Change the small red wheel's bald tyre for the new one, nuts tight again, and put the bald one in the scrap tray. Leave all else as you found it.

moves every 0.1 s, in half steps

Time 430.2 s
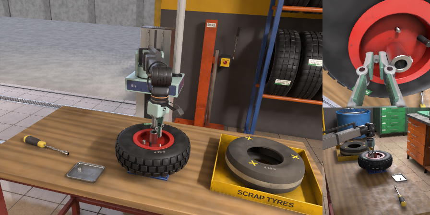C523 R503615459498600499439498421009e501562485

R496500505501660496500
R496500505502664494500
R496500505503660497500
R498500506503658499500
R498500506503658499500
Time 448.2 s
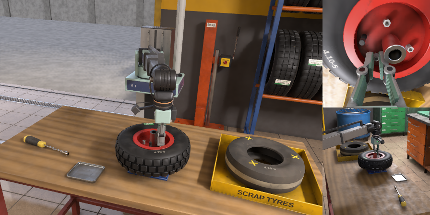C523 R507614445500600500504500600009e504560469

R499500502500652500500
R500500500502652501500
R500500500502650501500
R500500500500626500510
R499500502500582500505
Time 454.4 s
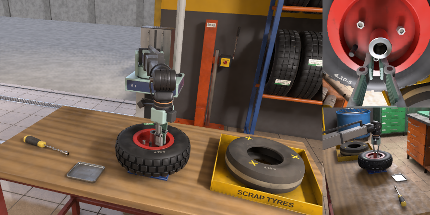C523 R507614445500600500553500585009e504560470

R499500502500604500505
R499500502500560500500
hold
R501498498500502500500
R501492498502474501500
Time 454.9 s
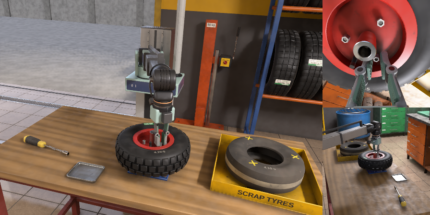C523 R507614445500600499590500543014e504560470

R501484498502442501500
R503486499500406500500
R503490497500378500500
R503498499500360500500
R501500498500352500500
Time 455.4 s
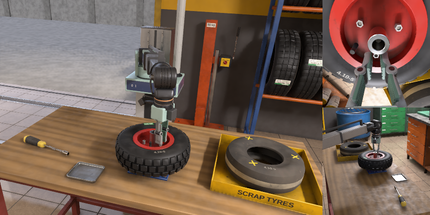C523 R507612445500600500548500588014e505558469

R500500500500350500500
R500500500500350500500
R500500500500350500500
R500500500500350500500
R498500499500350500500
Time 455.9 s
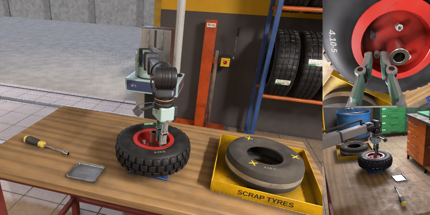C523 R507612445500600500449500586014e505558469

R500500500500348500500
R498500499500348500500
R500500500500348500500
R500500500500350500500
R498500499500350500500
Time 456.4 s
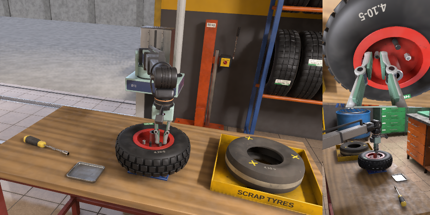C523 R507612445500600500400500499014e505558469

R500500500500350500500
R500500500500348500500
R499500502500348500500
R499502502500354500500
R497508501500376500500
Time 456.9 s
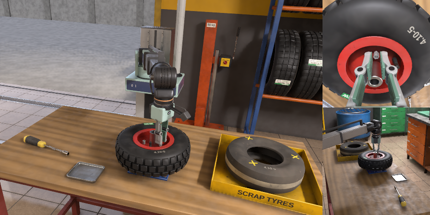C523 R507612445500600500451500413014e505558470

R497516501500406500500
R497514501500442500500
R499510502
hold
hold
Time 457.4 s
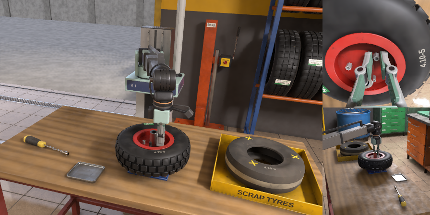C523 R507614445500600500491500400014e504560470

hold
hold
R500500500500500500486
hold
hold
hold
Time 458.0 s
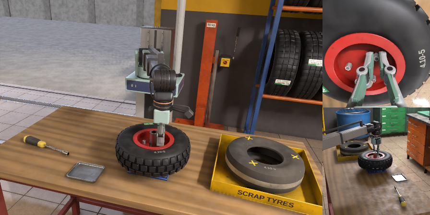C523 R507614445500600500492500400010e504560470

R500498500500526500500
R500500500500570500500
R500500500500612500500
R500500500500636500500
R500500500500646500500
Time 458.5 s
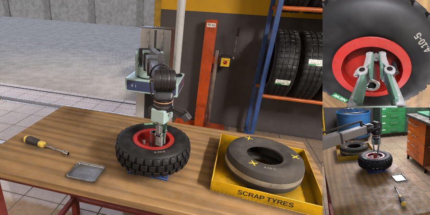C523 R507614445500600500455500411009e504560470

R500500500500650500500
R500500500500650500500
R500500500500650500500
R500500500500652500500
R500500500500652500500
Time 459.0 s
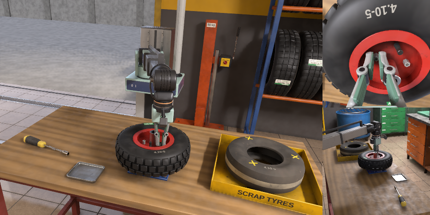C523 R507615445500600500400500503009e504560470

R500500500500652500500
R500500500498652499500
R500500500500652500500
R499500502498652499500
R499500502496652500500
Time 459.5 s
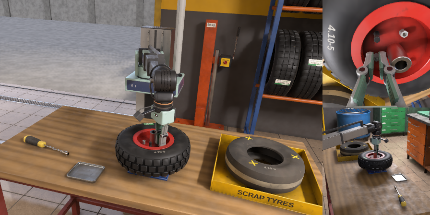C523 R507615445500600502444498583009e504561469

R499498502497652501500
R499498502500652500500
R499498502500652500500
R499498502500650500500
R499500502500650500500
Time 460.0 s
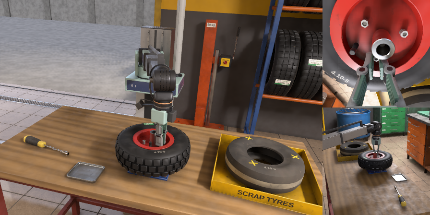C523 R507615445500600500553500585009e504560470

R499498502500626500510
R499498502502582501505
hold
hold
R501502498500504500500
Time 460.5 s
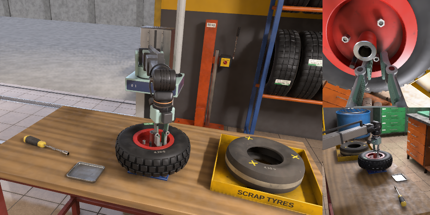C523 R507614445500600500590500543014e504560470

hold
R501496498500486500500
R501488498500458500500
R501484498500424500500
R503488499500390500500
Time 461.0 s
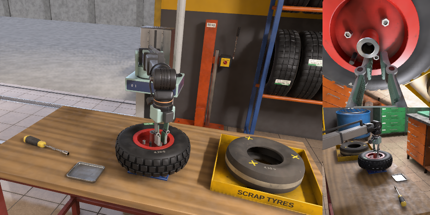C523 R507613445500600500581500558014e504559470

R503494499500368500500
R503498499500356500500
R501500498500352500500
R500500500500350500500
R500500500500348500500
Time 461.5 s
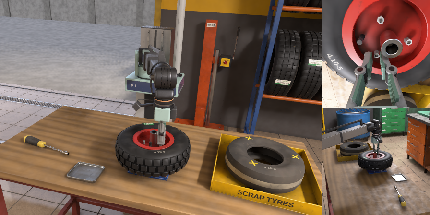C523 R507612445500600500499500600014e505559469

R500500500500348500500
R498500499500348500500
R498500499500350500500
R500500500500350500500
R500500500500350500500
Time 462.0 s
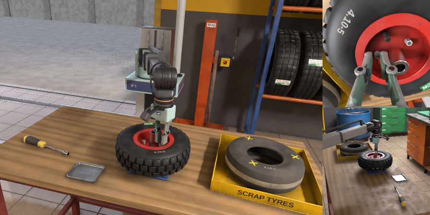C523 R507612445500600500413500549014e505559469

R500500500500348500500
R500500500500348500500
R500500500500348500500
R500500500500350500500
R500500500500350500500
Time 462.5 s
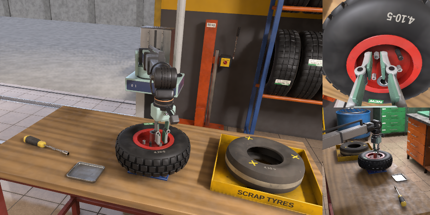C523 R507612445500600500414500449014e505559469

R497500501500350500500
R497504503500364500500
R497512503500390500500
R499516502500424500500
R500514500500458500500
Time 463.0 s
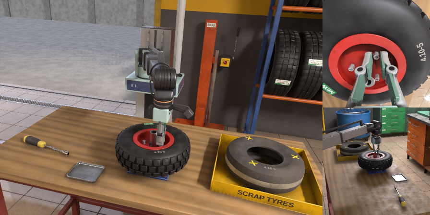C523 R507614445500600500484500401014e504560470

R500506500
hold
hold
hold
R500500500500500500486
hold
